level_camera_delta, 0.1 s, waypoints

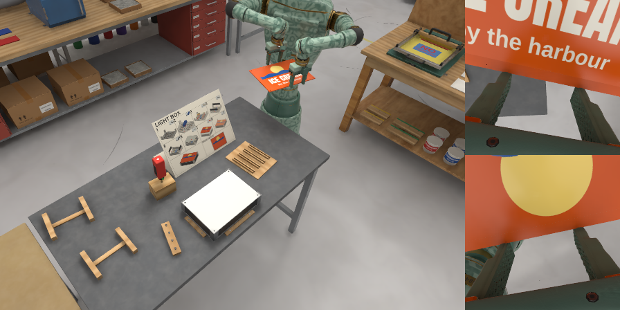R 285 998 1662, -1 100 3, -88 1 -47, 66. L 392 997 1456, 2 100 -2, 88 -1 47, 66. Base. Camera 1305, 4 73 68, 100 -5 0

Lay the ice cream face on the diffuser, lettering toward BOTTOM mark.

R503498496497499499500 L495500506503500502499 B502552460
